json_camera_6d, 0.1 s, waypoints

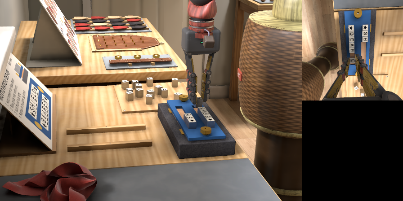R 126 -16 1345, 0 93 36, -98 6 -18, 19. Camera 555, 1 -93 -36
{"arm": {"position": [0.126, -0.016, 1.345], "rotation": [0.188, 0.357, -0.915, -0.982, 0.064, -0.177], "gripper": 0.019}}

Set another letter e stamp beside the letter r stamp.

{"arm": {"position": [0.126, -0.016, 1.345], "rotation": [0.189, 0.361, -0.913, -0.982, 0.065, -0.178], "gripper": 0.012}}
